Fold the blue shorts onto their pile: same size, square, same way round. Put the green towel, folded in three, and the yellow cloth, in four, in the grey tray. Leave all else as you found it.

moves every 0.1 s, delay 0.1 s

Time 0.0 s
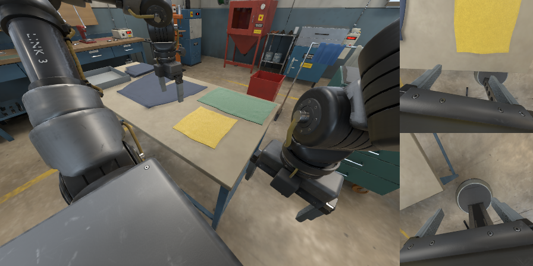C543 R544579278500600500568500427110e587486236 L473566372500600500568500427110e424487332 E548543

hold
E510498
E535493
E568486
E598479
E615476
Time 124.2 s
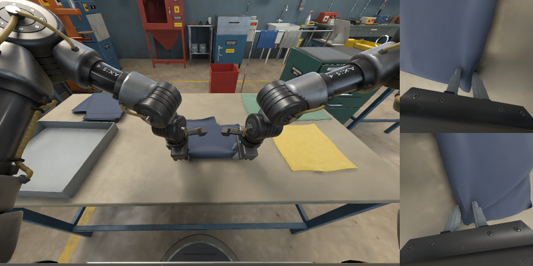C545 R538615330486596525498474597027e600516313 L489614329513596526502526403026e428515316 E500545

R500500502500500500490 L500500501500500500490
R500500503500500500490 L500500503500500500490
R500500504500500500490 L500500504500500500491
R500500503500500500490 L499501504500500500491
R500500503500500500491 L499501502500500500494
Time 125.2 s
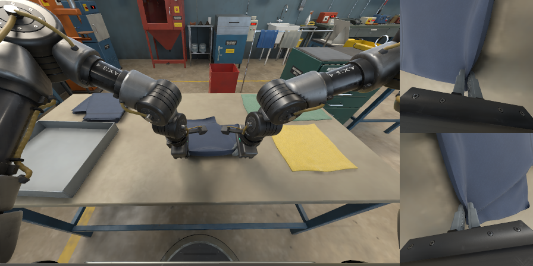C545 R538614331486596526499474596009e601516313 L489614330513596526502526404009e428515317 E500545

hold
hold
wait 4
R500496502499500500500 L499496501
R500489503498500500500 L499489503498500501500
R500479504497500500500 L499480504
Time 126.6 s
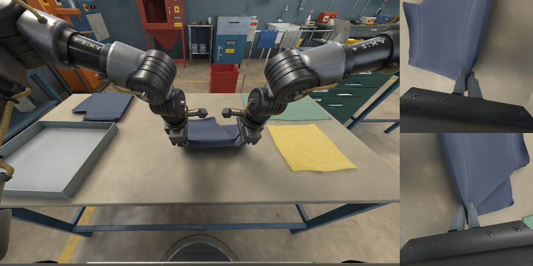C545 R538598334486598517498482598009e602505306 L489597333513597518502518402009e424505310 E500545

R501470507494500500500 L500470507494500500500e497486491
R500470506494500500500 L500470507494500500500
R500469507494500500500 L499470507494500500500
R500470507494500499500 L499470506494500500500
R500470507494500499500 L500470506494500500500
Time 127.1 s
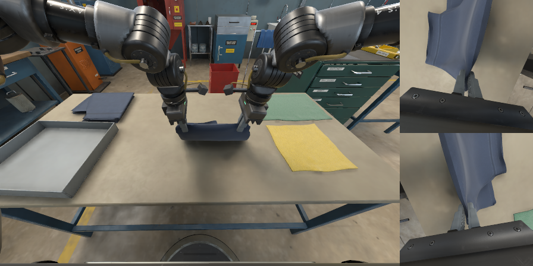C545 R538583338486599507498493600008e601499302 L489583337514599508502508400009e423499306 E500545

R500471506494500500500 L500470506494500500500
R500475505495500500500 L500476505495500500500
R501482504 L500482504496500500500
R500490502498500500500 L499490502
R500497500499500500500 L499496501
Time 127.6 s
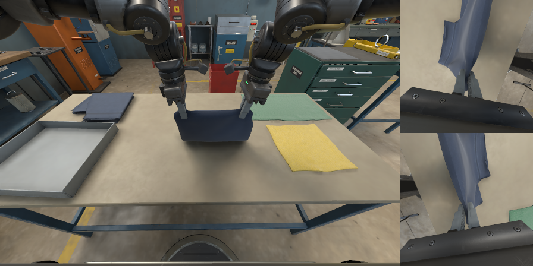C545 R538572340486599500498500600008e597494300 L489572339514599500502500400009e426495304 E500545

R500500500
hold
hold
hold
hold
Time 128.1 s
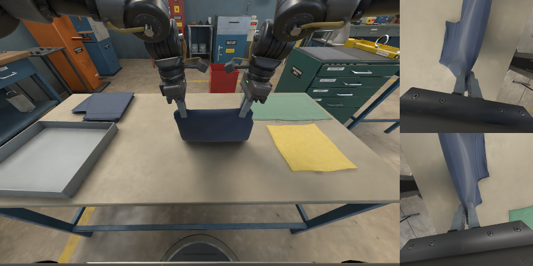C545 R538572340486599500498500600008e597494300 L489572339514599500502500400009e426495304 E500545

R500499499 L500499499
R500494499e499492498 L500494499e502492498
R501486500e499484498 L500487500e502484498
R501478500e499478499 L499479500e501478499
R500473499e499475499 L499473499e501475499
R500472499e499474498 L499471499e501474498
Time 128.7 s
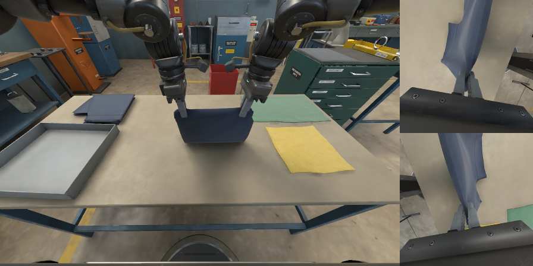C545 R538571340486599500498500600008e596492299 L489571339514599500502500400009e426492303 E500545

R500473499e499475498 L500472499e501475498
R500477500e500478500 L500477499e501478500
R500478500e500478500 L500479500e501479500
R500479500e500478500 L500479500e501479500
R500479500e500479500 L499479500e500479500
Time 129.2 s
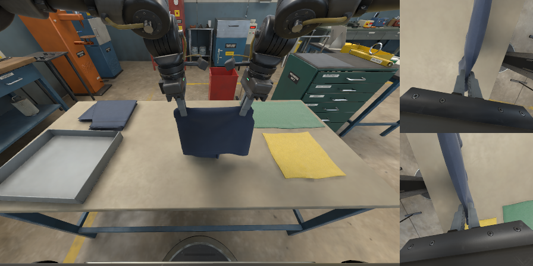C545 R538570340486599500498500600008e596492299 L489570339514599500502500400009e426492302 E500545

R500479499e500479501 L499479499e500479501
R500478499e500478500 L500478500e500478500
R501479499e500479500 L500479500e501479501
R501484500e501481502 L500484500e500481502
Le499489502
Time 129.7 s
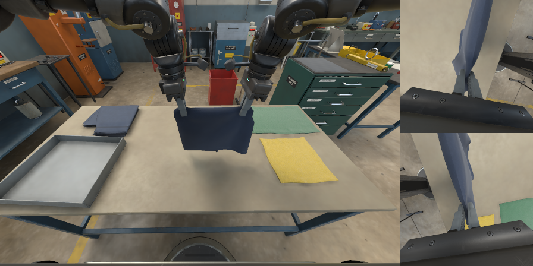C545 R538571340486599500498500600008e596492299 L489570339514599500502500400009e426492303 E500545

R500498500
L499500500
hold
hold
hold
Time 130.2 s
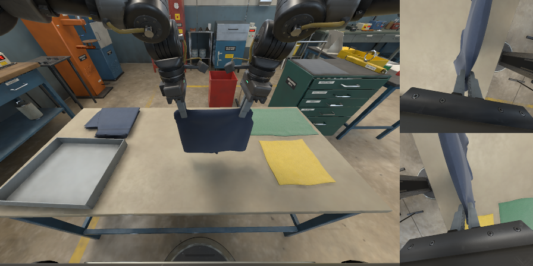C545 R538572340486599500498500600008e596494299 L489572339514599500502500400009e426494303 E500545

hold
hold
hold
hold
hold
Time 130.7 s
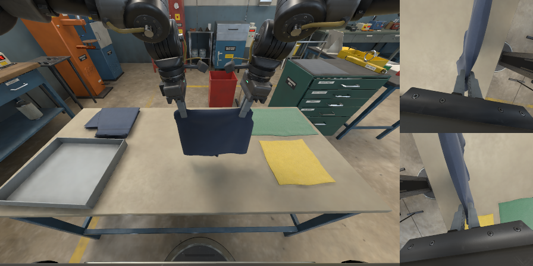C545 R538572340486599500498500600008e596494299 L489572339514599500502500400009e426494303 E500545

hold
hold
hold
hold
hold
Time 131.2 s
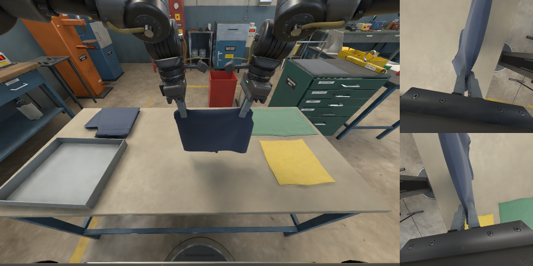C545 R538572340486599500498500600008e596494299 L489572339514599500502500400009e426494303 E500545

hold
hold
hold
hold
hold
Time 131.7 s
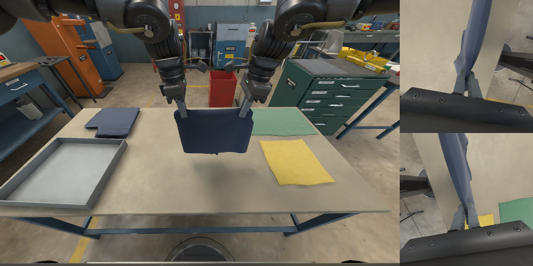C545 R538572340486599500498500600008e596494299 L489572339514599500502500400009e426494303 E500545

hold
hold
hold
hold
hold
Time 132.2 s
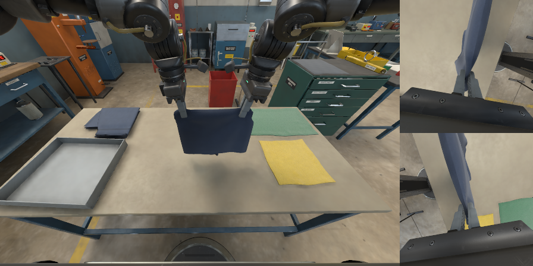C545 R538572340486599500498500600008e596494299 L489572339514599500502500400009e426494303 E500545

hold
hold
hold
hold
hold
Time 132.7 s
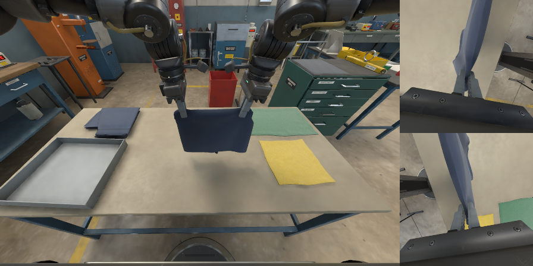C545 R538572340486599500498500600008e596494299 L489572339514599500502500400009e426494303 E500545

hold
hold
hold
hold
hold
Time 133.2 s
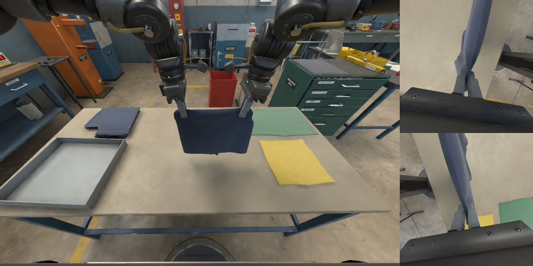C545 R538572340486599500498500600008e596494299 L489572339514599500502500400009e426494303 E500545

hold
hold
hold
hold
hold
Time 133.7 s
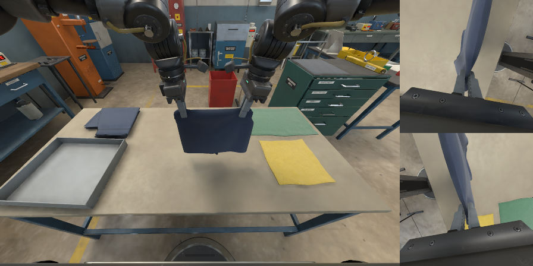C545 R538572340486599500498500600008e596494299 L489572339514599500502500400009e426494303 E500545

hold
hold
hold
hold
hold
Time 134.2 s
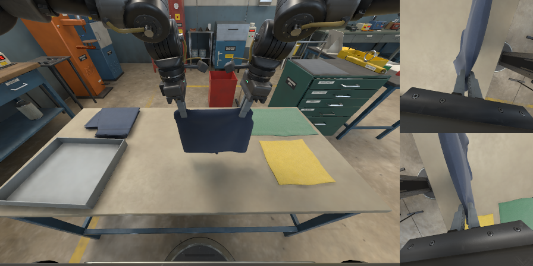C545 R538572340486599500498500600008e596494299 L489572339514599500502500400009e426494303 E500545

B500500501
B500500504
B500500510
B500500518
B500500525
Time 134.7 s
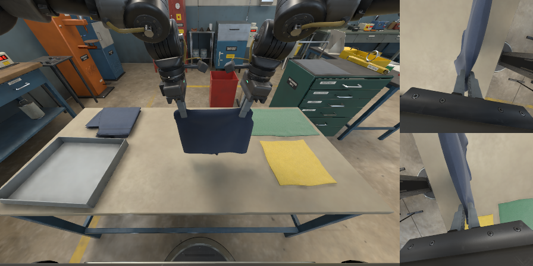C545 R538572340486599500498500600008e595494300 L489572339514599500502500400009e425494302 E500545

L498499499 B500500531
L498499499 B500500537
R499499500 B500500543
B500500548
B500500554
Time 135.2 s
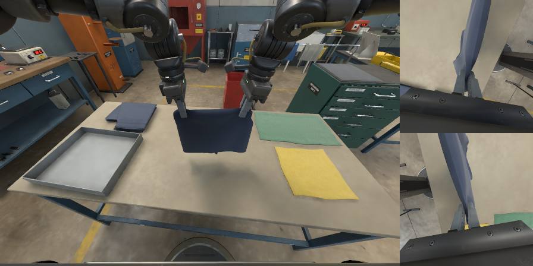C545 R538572340486599500498500600008e594494301 L489572339514599500502500400009e424494301 E500545

B500500560
B500500565
R499499499 L498499499500499500500 B500500568
B500500572
B500500576
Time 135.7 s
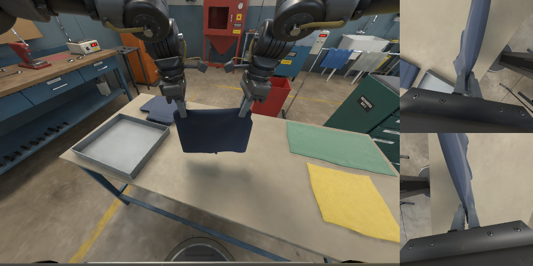C545 R538572340486599499498500600008e594494302 L488572339514599500502500400009e423494301 E500545

B500500579
B500500581
B500500584
R499499499 B500500584
B500500587
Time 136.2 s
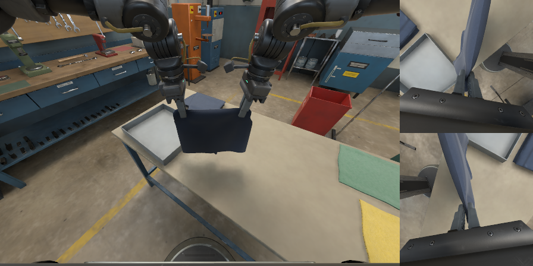C545 R538572340486599499498500600008e593494302 L488572339514599500502500400008e423494300 E500545

B500500587
B500500587
B500500586
L500499499 B500500586
B500500582
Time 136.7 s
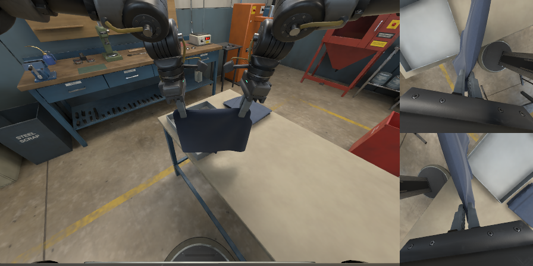C545 R537572340486599499498500600008e593494302 L488572339514599500502500400008e423494300 E500545

B500500582
B500500579
B500500577
B500500571
B500500568
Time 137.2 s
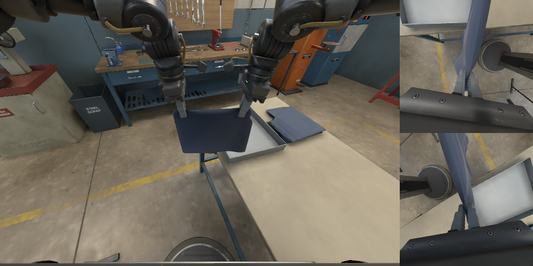C545 R537572340486599499498500600008e594494302 L488572339514599500502500400008e424494301 E500545

B500500564
B500500559
R501500499 B500500554
B500500548
L501500500 B500500542
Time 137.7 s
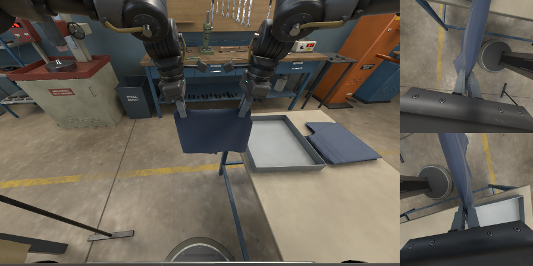C545 R538572340486599499498500600008e595494301 L488572339514599500502500400008e424494302 E500545

R502499500 B500500536
B500500529
L501499499 B500500523
R501499499 B500500517
R502499499 L501499499 B500500510
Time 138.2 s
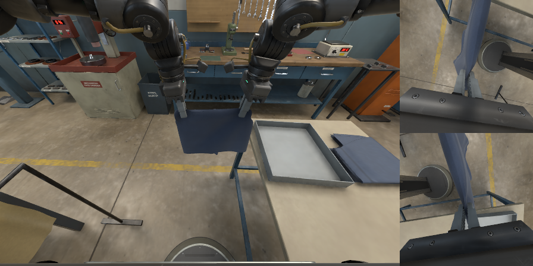C545 R538572340486599500498500600008e596494299 L489572339514599500502500400008e426494303 E500545

hold
B503500500
B509500500
B515500500
B520500500
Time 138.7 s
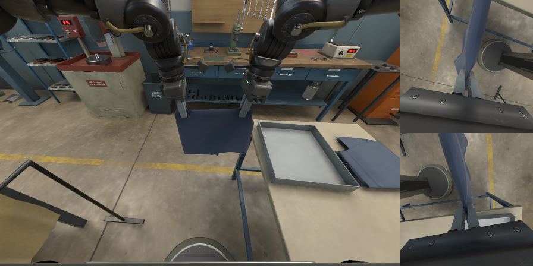C545 R538572341486599500498500600008e596494301 L489571339514599500502500400008e426494305 E500545

B525500499
B530500499
B536500500
B540500500
B545500500
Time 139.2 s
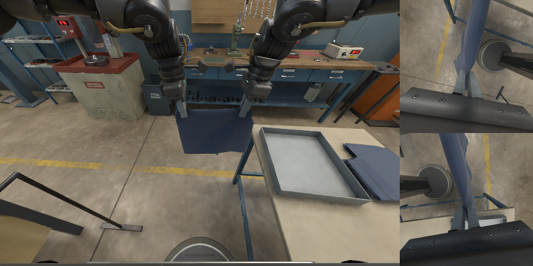C545 R538572341486599500498500600008e596494302 L489571339514599500502500400008e426494306 E500545

B549500500
B553500500
B558500500
B560500500
B565500500
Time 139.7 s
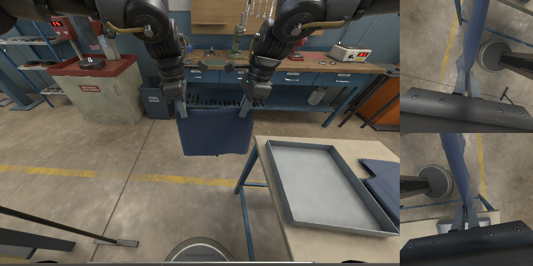C545 R538572340486599500498500600008e596494303 L489572339514599500502500400008e426494307 E500545

B567500500
B569500500
B571500500
B573500500
B574500500
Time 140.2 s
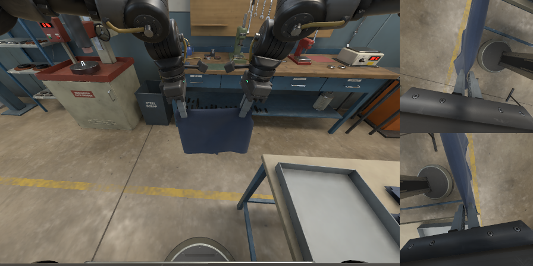C545 R538572340486599500498500600008e596494303 L489572339514599500502500400008e426494307 E500545

B576500500
B576500500
B575500500
B576500500
B576500501
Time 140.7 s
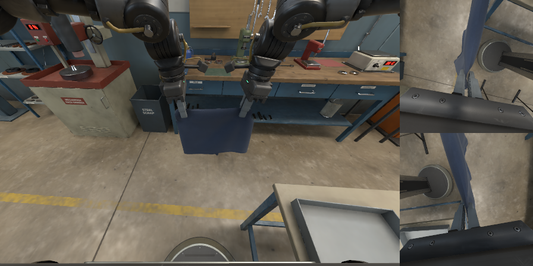C545 R538572340486599499498500600008e596494304 L489572339514599500502500400008e426494307 E500545

B573500501
B573500500
B572500500
B568500500
B566500500
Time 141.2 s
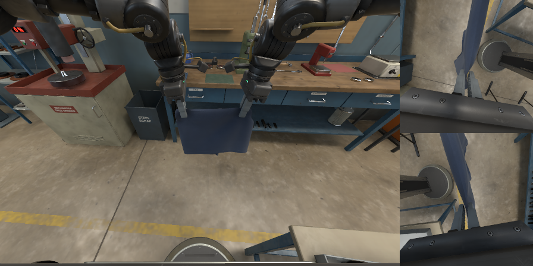C545 R538572340486599499498500600008e596494303 L489572339514599500502500400008e426494306 E500545

B562500500
B559500500
B556500500
B553500500
B548500500
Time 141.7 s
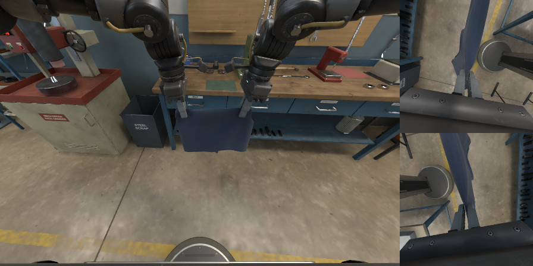C545 R538572340486599500498500600008e596494302 L489572339514599500502500400008e426494306 E500545

B543500500
B538500500
B534500500
B528500500
B523500500
